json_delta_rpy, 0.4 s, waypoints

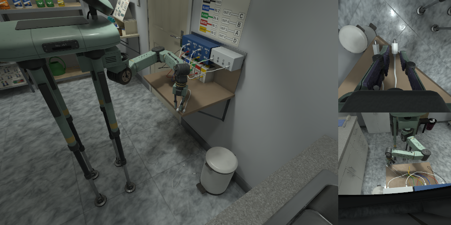R 508 -235 828, -6 -4 -100, -66 75 1, 24. Base. Camera -9 -960 1495, 41 66 -63, 86 -51 2

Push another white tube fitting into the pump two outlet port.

{"arm": {"position": {"x": -1.0, "y": -0.3, "z": -9.0}, "rotation": {"roll": -0.1, "pitch": 0.0, "yaw": 0.0}}}
